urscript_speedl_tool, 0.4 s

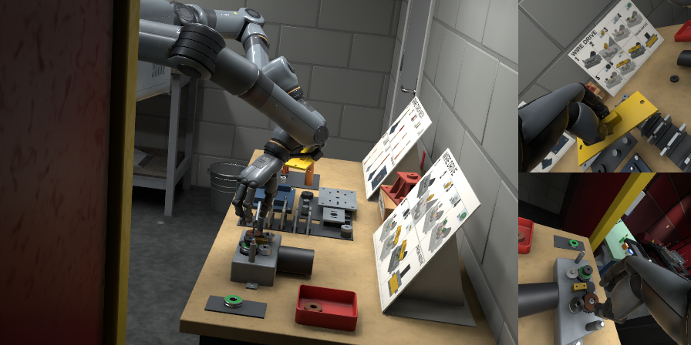R 47 568 1473, -2 100 -2, -74 -3 -67, 32, tips 17 22 123, 26 71 125, 6 71 124, -13 40 67. L 174 489 1762, 0 100 -1, -93 0 38, 7, tips 17 -34 123, 24 -57 125, 6 -57 125, -14 -43 56. Base. Camera 1534, 3 30 95, 100 -10 0

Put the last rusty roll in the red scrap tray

speedl(in_tool([0.001, 0.000, 0.005, 0.00, 0.00, 0.03]), a=5) # right
rq_move(169) # right
set_thumb([0.000, 0.000, 0.000]) # right
set_index([0.000, 0.000, 0.000]) # right
set_middle([0.000, 0.000, 0.000]) # right
set_ring([0.000, 0.000, 0.000]) # right
speedl(in_tool([0.000, 0.000, 0.000, 0.00, 0.00, 0.00]), a=5) # left
rq_move(255) # left
set_thumb([0.000, 0.000, 0.000]) # left
set_index([0.000, 0.000, 0.000]) # left
set_middle([0.000, 0.000, 0.000]) # left
set_ring([0.000, 0.000, 0.000]) # left
set_base([0.000, 0.000, 0.000])
